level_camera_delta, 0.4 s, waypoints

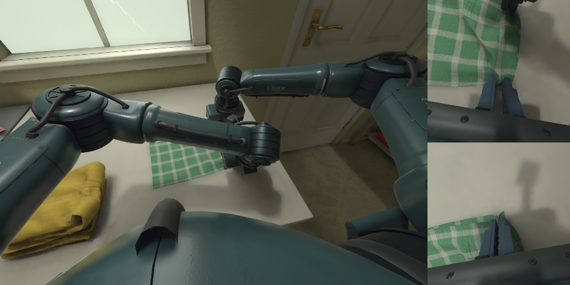R 30 412 420, -5 98 17, 97 1 23, 3. L 69 410 290, -9 88 46, 98 -1 22, 12. Base. Head -14 48. Camera 1228, 0 75 66, 100 0 0

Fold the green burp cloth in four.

R501504500500500500497 L500504500499499501490 B500500500
